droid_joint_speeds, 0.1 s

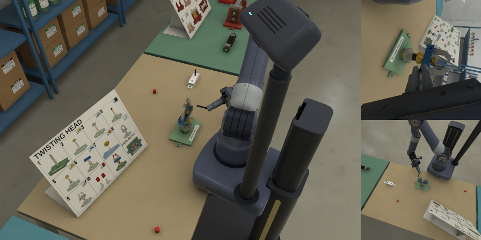R joints 78 50 113 45 80 -99, 251 -154 130, 56 75 -36, -9 49 87, 7. Torso joints 590. Base. Camera -175 802 1152, 35 -59 -73, -85 -52 0

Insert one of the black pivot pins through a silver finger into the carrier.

[-0.08, 0.08, 0.11, 0.01, -0.13, -0.14, 1.00, 0.000, 0.000, 0.000, 0.00]
